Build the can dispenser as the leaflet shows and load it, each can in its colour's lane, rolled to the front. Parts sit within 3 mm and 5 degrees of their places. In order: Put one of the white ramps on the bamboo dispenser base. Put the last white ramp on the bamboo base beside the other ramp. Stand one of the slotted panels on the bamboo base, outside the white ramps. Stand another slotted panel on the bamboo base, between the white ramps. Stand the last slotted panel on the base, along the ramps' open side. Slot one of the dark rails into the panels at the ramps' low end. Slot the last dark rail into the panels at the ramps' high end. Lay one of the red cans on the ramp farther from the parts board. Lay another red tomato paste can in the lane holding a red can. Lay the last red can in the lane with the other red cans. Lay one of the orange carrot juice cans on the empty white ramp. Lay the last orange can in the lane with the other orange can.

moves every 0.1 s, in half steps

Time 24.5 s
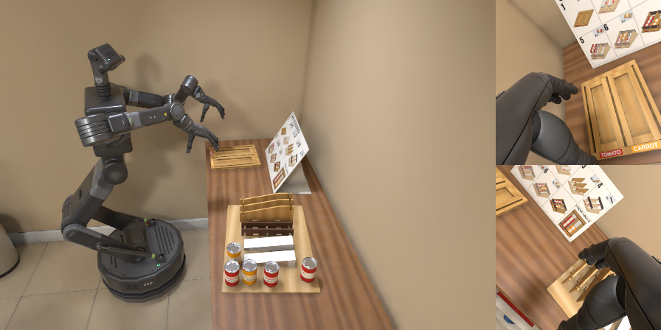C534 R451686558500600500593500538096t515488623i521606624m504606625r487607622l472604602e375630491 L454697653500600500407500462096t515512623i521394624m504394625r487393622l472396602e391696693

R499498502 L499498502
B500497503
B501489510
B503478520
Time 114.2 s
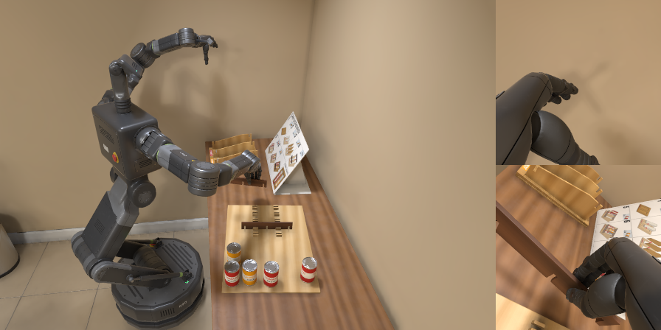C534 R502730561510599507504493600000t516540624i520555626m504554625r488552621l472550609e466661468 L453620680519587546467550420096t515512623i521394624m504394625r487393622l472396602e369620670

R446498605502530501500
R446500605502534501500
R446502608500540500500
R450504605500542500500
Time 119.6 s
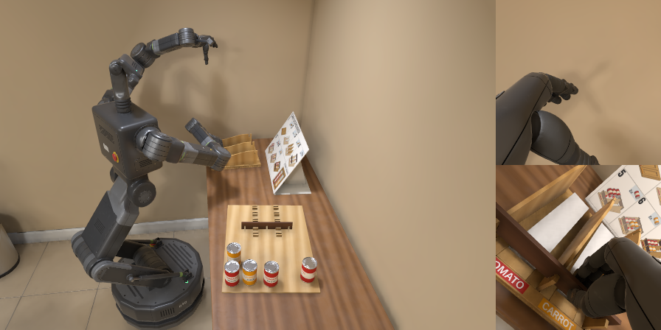C534 R457751651507600496595495531000t515540624i520555626m503554625r488552621l472550609e467711575 L453620680519587546467550420096t515512623i521394624m504394625r487393622l472396602e370620670

hold
R500502500
R500508500
R498512499497500501500
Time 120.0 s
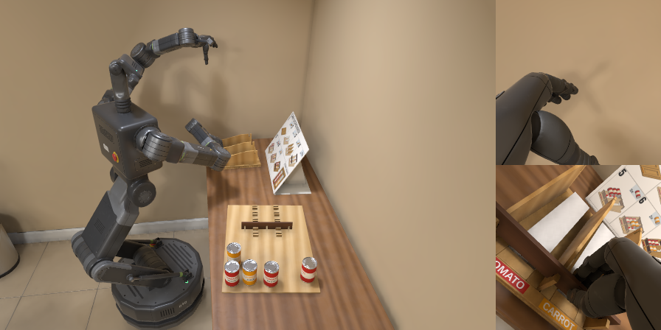C534 R457752651507600496595495531000t515540624i520555626m503554625r488552621l471550609e467711575 L453620680519587546467550420096t515512623i521394624m504394625r487393622l472396602e370620670

R499510497
R499508497
R498506499
hold
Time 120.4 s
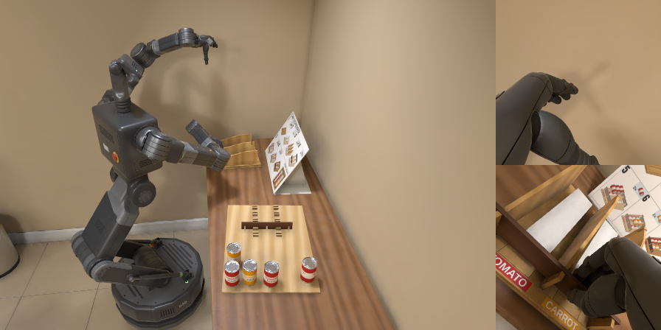C534 R457754651507600494595496531000t515540624i520555626m503554625r488552621l471550609e466712575 L453620680519587546467550420096t515512623i521394624m504394625r487393622l472396602e370620670

Rt498530484
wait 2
Rt498516494i500488495m501497499r500499500
Rt500500501i500500501m500500501r500500501l501500500
Rt500499500i500501500m500501500r500501500l500501500
Rt500499499i500501499m500502499r500502500l499502500
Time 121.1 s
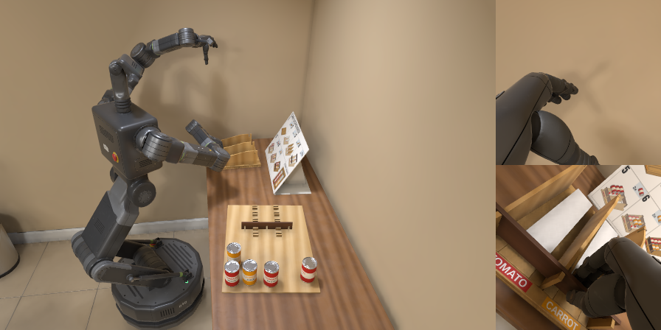C534 R457754651507600494595495531003t515538625i520557627m503555626r488553622l472550609e466712575 L453620680519587546467550420096t515512623i521394624m504394625r487393622l472396602e370620670

Rt500499499i500503499m500502499r500503499l500502500
Rt500498500m500503500r500504500l500504500
R499498497t500492500i500507499m500508500r500508500l500510500
Rt500494500i500505500m500507500r500508501l500512500
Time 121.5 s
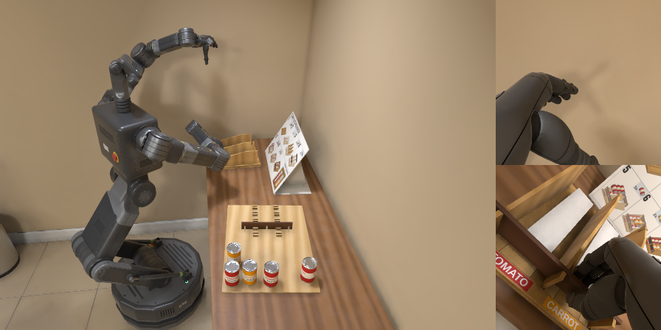C534 R457754651506600494595496531010t515535624i520560626m503559625r488558621l472555609e466712575 L453620680519587546467550420096t515512623i521394624m504394625r487393622l472396602e370620670

Rl500508500
Ri501500500r499503500l501506500
R499486497m501500500
R499468497e508482507
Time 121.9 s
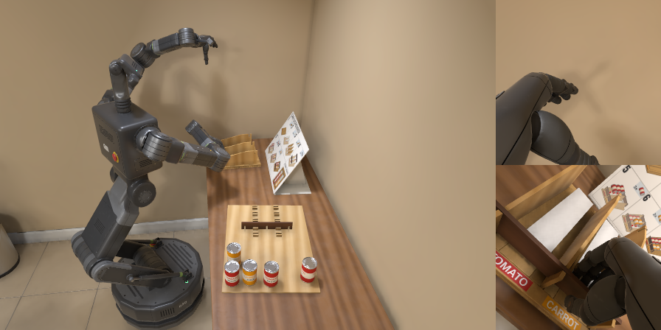C534 R457754651506600494595496531018t515531624i521563625m504564625r487564621l472565609e466712575 L453620680519587546467550420096t515512623i521394624m504394625r487393622l472396602e370620670

R502448492500498500500
R506432478501494498500r500499500
R512440449500488500500l500499500e553462467
R522462417501480498500e571464429
